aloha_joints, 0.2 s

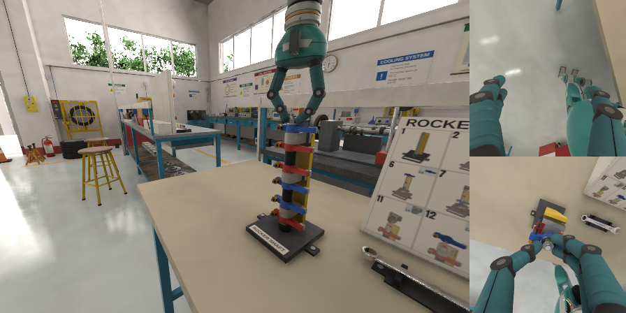R joints 115 36 -92 58 113 -89 160, 571 -78 272, 0 0 -100, -44 -90 0, 13, tips 0 -17 146, 12 13 147, -12 14 147. L joints 91 115 -54 126 -58 102 -42, 271 381 343, 0 1 -100, 16 -99 -1, 126, tips 0 75 145, 12 -74 147, -12 -74 147. Torso joints 479. Base. Head 5 15. Camera 201 8 283, 96 8 -26, 9 -100 0
[1.582, 2.004, -0.946, 2.199, -1.016, 1.774, -0.734, 1.00, 0.000, 0.075, 0.145, 0.012, -0.074, 0.147, -0.012, -0.074, 0.147, 2.002, 0.622, -1.601, 1.012, 1.980, -1.553, 2.798, 0.10, 0.000, -0.017, 0.146, 0.012, 0.013, 0.147, -0.012, 0.014, 0.147, 0.479, 0.000, 0.000, 0.000, 0.086, 0.260]

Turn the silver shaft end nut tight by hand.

[1.582, 2.004, -0.946, 2.199, -1.016, 1.774, -0.734, 1.00, 0.000, 0.075, 0.145, 0.012, -0.074, 0.147, -0.012, -0.074, 0.147, 2.002, 0.623, -1.601, 1.014, 1.979, -1.554, 2.795, 0.16, 0.000, -0.020, 0.146, 0.012, 0.018, 0.147, -0.012, 0.019, 0.147, 0.479, 0.000, 0.000, 0.000, 0.085, 0.260]
